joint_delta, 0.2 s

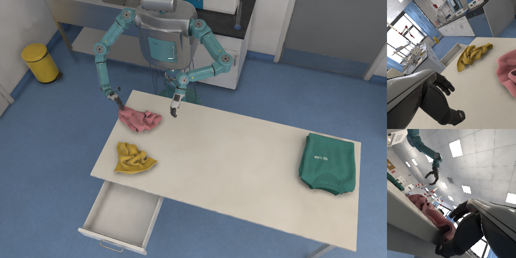R joints 51 40 -101 56 48 61 19, 519 -190 836, 53 66 -53, 33 42 85, 68, tips 15 6 124, 21 88 126, 4 89 126. L joints 83 52 -80 106 53 -69 55, 551 237 1023, 0 0 -100, -100 5 0, 50, tips 15 -14 124, 21 -79 126, 4 -79 125. Torso joints 349. Base. Camera 1597 725 2678, -49 -18 -85, -30 95 -3

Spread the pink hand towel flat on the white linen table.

R500500497487492524515482t500512500i500490500m500489500 L500500500500500500500499t500500500i500500500m500500500 B500500500
